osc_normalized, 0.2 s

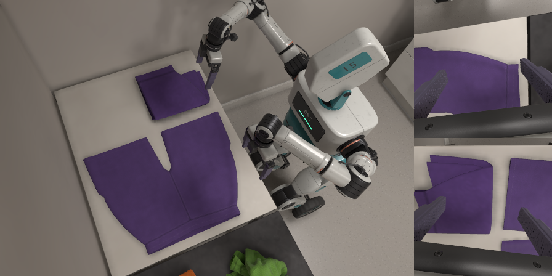R 442 -352 1023, 17 -2 -99, 15 99 0, 128. L 432 88 1035, 0 0 -100, 0 100 0, 128. Base. Camera 873 480 2243, -23 -40 -89, -91 40 6

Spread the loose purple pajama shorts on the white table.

[0.000, 0.000, 0.000, 0.000, 0.000, 0.000, -1.00, 0.000, 0.000, 0.000, 0.000, 0.000, 0.000, -1.00, 0.111, -0.004, -0.177]
